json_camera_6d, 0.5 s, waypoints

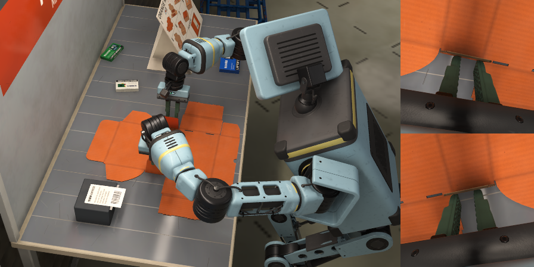R -104 -68 1973, -9 83 55, -99 -15 7, 20. L -143 95 1807, -3 54 84, 98 16 -7, 20. Base. Camera 2213, 6 -71 -70
{"right": {"position": [-0.104, -0.068, 1.973], "rotation": [-0.142, 0.535, -0.833, -0.986, -0.151, 0.072], "gripper": 0.020}, "left": {"position": [-0.143, 0.095, 1.807], "rotation": [0.174, -0.824, 0.539, 0.984, 0.162, -0.070], "gripper": 0.020}, "base": [0.000, 0.000, 0.000]}

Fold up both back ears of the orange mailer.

{"right": {"position": [-0.113, -0.011, 1.975], "rotation": [-0.123, 0.375, -0.919, -0.986, -0.151, 0.071], "gripper": 0.020}, "left": {"position": [-0.140, 0.098, 1.863], "rotation": [0.177, -0.905, 0.388, 0.984, 0.163, -0.068], "gripper": 0.020}, "base": [0.000, 0.000, 0.000]}
